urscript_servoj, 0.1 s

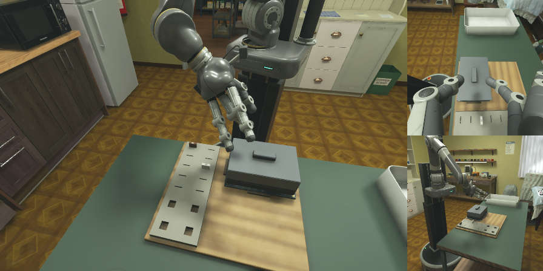R joints 36 28 35 119 13 67 -60, 463 142 252, -20 68 -71, 96 29 1, 48, tips 0 -37 176, 30 125 157, 0 34 178, -30 124 158. Torso joints 836. Base. Camera 898 282 580, -61 -41 -68, -54 84 -1
servoj([0.6248, 0.4942, 0.6130, 2.0806, 0.2344, 1.1750, -1.0400])
rq_move(175)
set_thumb([0.000, -0.037, 0.176])
set_index([0.030, 0.125, 0.157])
set_middle([0.000, 0.034, 0.178])
set_ring([-0.030, 0.124, 0.158])
set_torso([0.836])
set_base([0.000, 0.000, 0.0000])

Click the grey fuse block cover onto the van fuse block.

halt
